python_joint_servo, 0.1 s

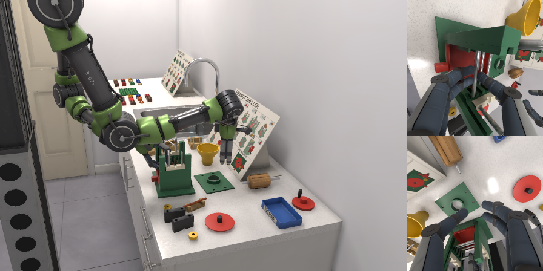R joints 2 14 92 36 -89 117, 578 -170 151, 0 0 -100, -41 -91 0, 24, tips 0 -21 145, 12 20 147, -12 20 147. L joints -67 -14 100 -75 -64 -95, 381 -48 96, 58 0 -82, 81 -7 58, 4, tips 0 11 146, 12 -10 147, -12 -10 147. Torso joints 839. Base. Camera 124 -1182 709, 31 86 -39, 94 -33 3
right.servo_j([0.028, 0.247, 1.603, 0.636, -1.548, 2.048])
right.gripper.move(0.024)
right.move_thumb(0.000, -0.021, 0.145)
right.move_index(0.012, 0.020, 0.147)
right.move_middle(-0.012, 0.020, 0.147)
left.servo_j([-1.165, -0.241, 1.746, -1.317, -1.113, -1.667])
left.gripper.move(0.004)
left.move_thumb(0.000, 0.011, 0.146)
left.move_index(0.012, -0.010, 0.147)
left.move_middle(-0.012, -0.010, 0.147)
torso.move(0.839)
base.move(0.000, 0.000, 0.000)

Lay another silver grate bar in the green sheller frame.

right.move_thumb(0.000, -0.020, 0.145)
left.servo_j([-1.152, -0.254, 1.720, -1.335, -1.076, -1.578])
left.gripper.move(0.000)
left.move_thumb(0.000, 0.006, 0.143)
left.move_index(0.012, -0.005, 0.145)
left.move_middle(-0.012, -0.005, 0.145)
